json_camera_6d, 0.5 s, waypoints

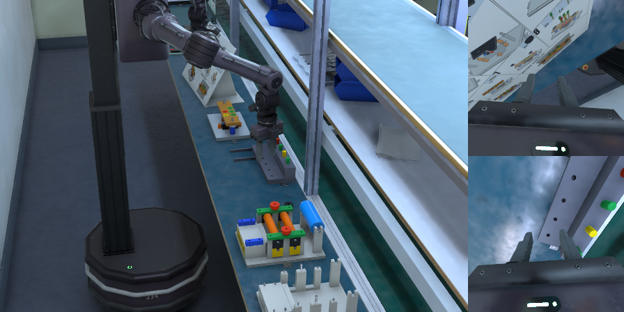R 110 -4 2407, 0 88 48, 79 -29 53, 45. L -150 -407 3007, 0 88 48, -48 42 -77, 37. Base. Camera 1238, 0 -88 -48
{"right": {"position": [0.110, -0.004, 2.407], "rotation": [-0.607, -0.384, 0.696, 0.795, -0.291, 0.533], "gripper": 0.045}, "left": {"position": [-0.150, -0.407, 3.007], "rotation": [0.876, 0.233, -0.423, -0.483, 0.416, -0.770], "gripper": 0.037}, "base": [0.000, 0.000, 0.000]}

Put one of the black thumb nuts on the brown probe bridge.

{"right": {"position": [0.175, 0.116, 2.255], "rotation": [-0.773, -0.302, 0.558, 0.635, -0.375, 0.676], "gripper": 0.045}, "left": {"position": [-0.150, -0.407, 3.007], "rotation": [0.876, 0.232, -0.424, -0.483, 0.416, -0.770], "gripper": 0.037}, "base": [0.000, 0.000, 0.000]}
